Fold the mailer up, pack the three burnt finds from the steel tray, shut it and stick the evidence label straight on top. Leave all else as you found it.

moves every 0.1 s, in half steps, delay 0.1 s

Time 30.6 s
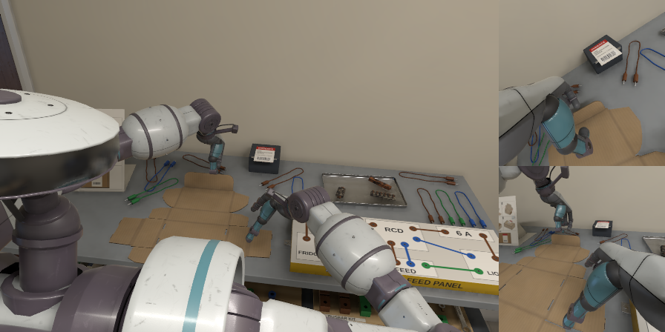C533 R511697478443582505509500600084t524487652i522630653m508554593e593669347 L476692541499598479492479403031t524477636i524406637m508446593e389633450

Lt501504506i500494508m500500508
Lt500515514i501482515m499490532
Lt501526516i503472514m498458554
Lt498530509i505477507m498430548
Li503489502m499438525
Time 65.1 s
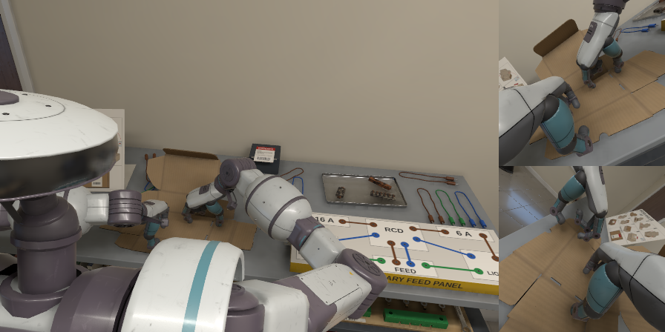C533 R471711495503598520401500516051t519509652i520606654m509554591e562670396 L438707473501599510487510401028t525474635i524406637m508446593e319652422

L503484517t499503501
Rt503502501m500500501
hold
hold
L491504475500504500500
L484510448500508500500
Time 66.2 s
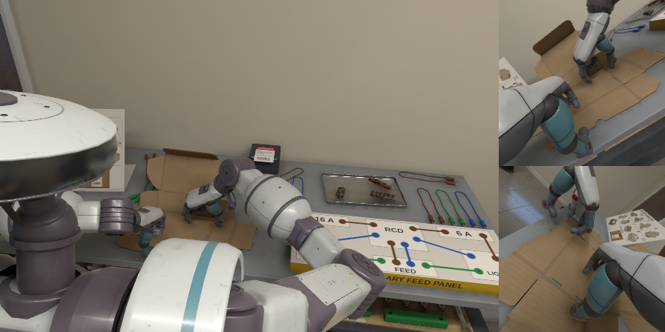C533 R470711495504598520401500516051t518509653i520606654m509554591e562670396 L436712466502599511482511402031t524477635i524406637m508446593e316654418

L501534504
L500520503
hold
L500512506
Lt501502502
hold
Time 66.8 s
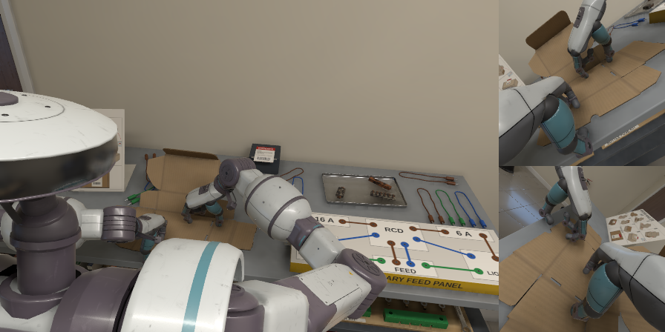C533 R470711495503598520401500516051t518509653i520606654m509554591e562670396 L436716466502599510482510402030t523476634i524406637m508446593e316656418

L501512513
L503514520t501503502
L506514525t501502502
L504514527
L504514527e507498507
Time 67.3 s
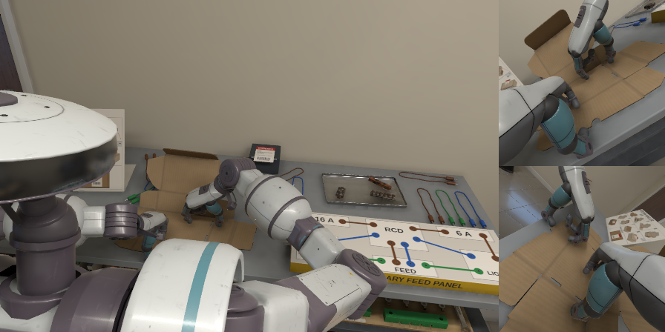C533 R471711495503598520401500516051t518509653i520606654m509554591e562670396 L437716469502600510482510402032t524478635i524406637m508446593e317655418

L501514530t501501502
L501516530t501499502
L503514525
L503508520t502497501
L501500518t503495500
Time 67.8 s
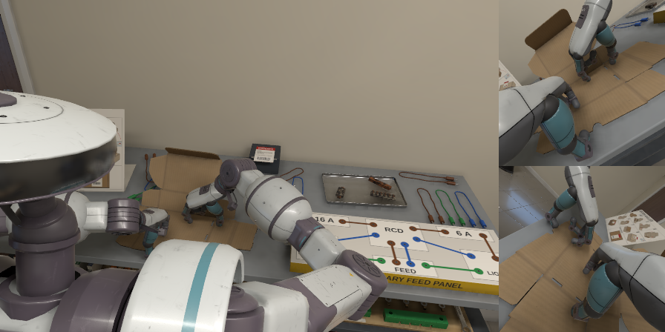C533 R471711495503598520401500516051t517508653i520605654m509554591e562671396 L437715472502600509482509402036t523482638i524406637m508446593e318654420

L503490517t503494499
L503480517t502493497
L504470518t502492496
L506464523t502491496
L507462527t501495497e507476516
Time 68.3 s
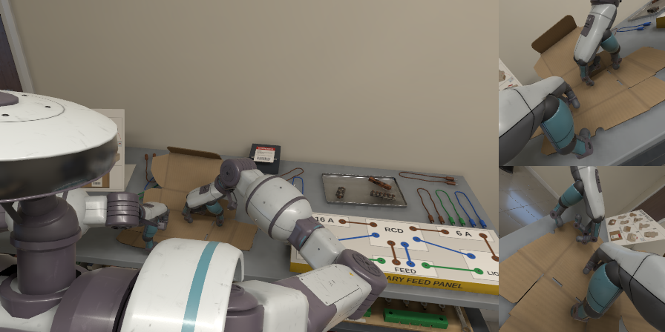C533 R471711496503598520401500516052t518508653i520605654m509554591e562670396 L438709475502599510482511402029t525476636i524406637m508446593e318652421

L506464528t500501500
L503478520t499503500
L501496510t499503501
hold
hold
L490504473499504501500
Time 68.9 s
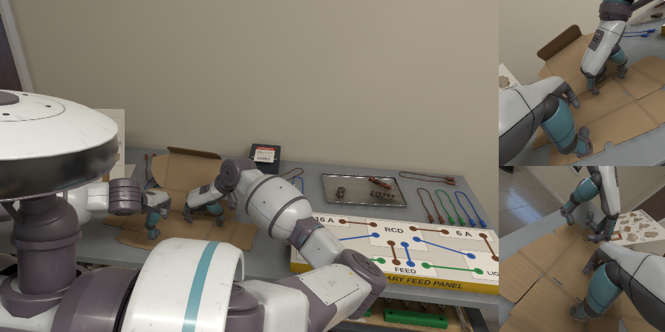C533 R471711496503598520401500516052t518508653i520606654m509554591e562670396 L438704478502599511482511402031t524477636i524406637m508446593e319649423

L480508446499508501500
L482526453500508500500e470504473
L490544479e486510483
L500554497
L503552506
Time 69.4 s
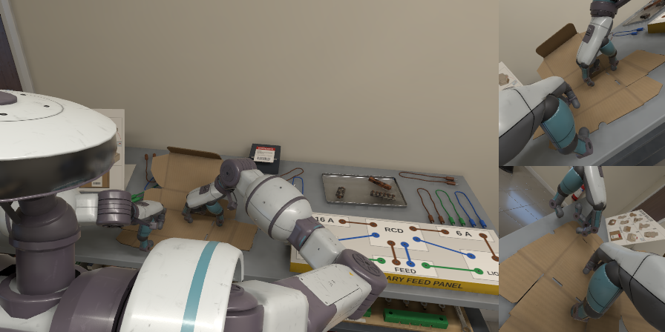C533 R471711496503598520401500516052t517508653i520605654m509554591e562670396 L435708469502599511478511403031t524477636i524406637m508446593e314650418

L501542507
L500534506
L500520503
hold
hold
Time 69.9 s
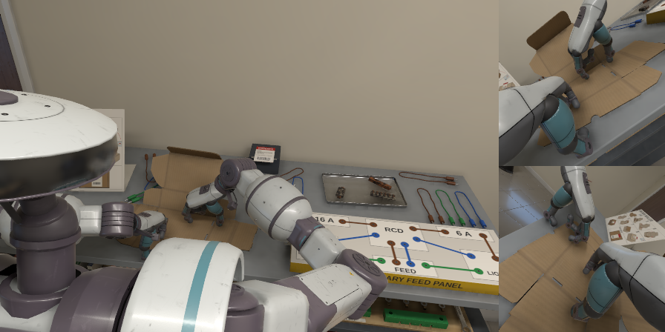C533 R471711496503598520401500516052t517508653i520606654m509554591e562670396 L435716469502599510477510403031t523477635i524406637m508446593e315654417

L500512506
L500512506500500500500t501502501
L501514513
L503514520t501502502
L503514523
L504514524e506498506
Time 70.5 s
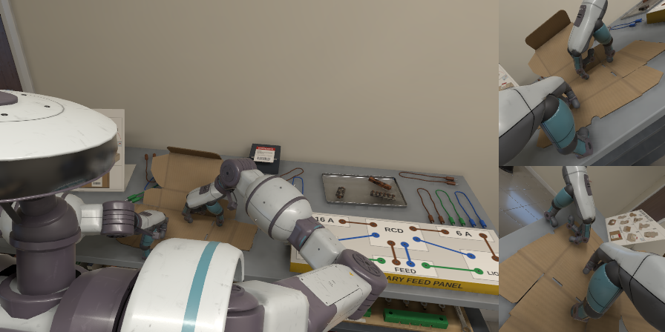C533 R471711495503598520401500516052t517508653i520606654m509554591e562670396 L436716471502600509477510403031t524477635i524406637m508446593e315654418

L504514524
L504514527t501501502
L504516530
L503518531t501498501
Rt505506501i501498501 L504514524
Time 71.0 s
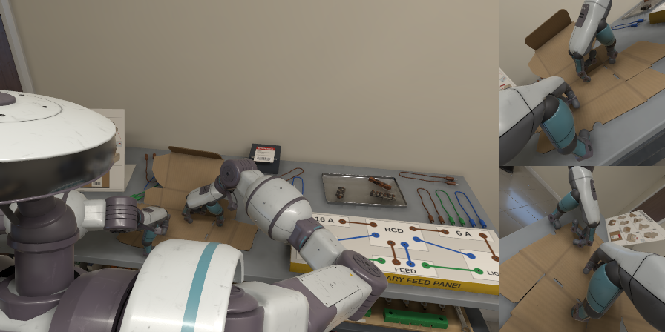C533 R471711495502598521401499516053t516507653i520605654m509554591e562670395 L436716474502600509477509403035t522481636i524406637m508446593e317653419

Rt505508501i501497501m500500498 L504510518t503496500
Ri502495500m500500496 L503502517
Rt506511500i502493500 L503494517t504494499
Rt505514500i502490500m500500496 L504484516
Rt505514500i502491500m500500496 L507476516t503492497
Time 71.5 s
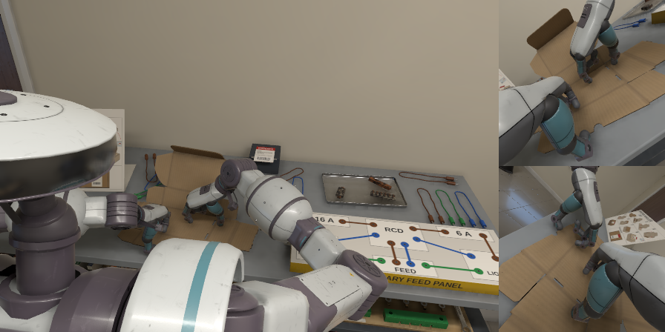C533 R471711496503598521401499516053t516506653i520605654m509554588e562670396 L436715476502600509477509403036t523482638i524406637m508446593e317652420

Rt505511500i502493500m500500496 L507468518t503491496e503482511
Rt505507501i502496501m500500496 L509466523t503491495e504480516
Rt504504501i501498501m500501498 L507466524t500500499e506482514
Rt504503501i501499501m500500501 L506468525t498503500e506484511
Rt504502500i501500500m500500503 L503478520t498504501
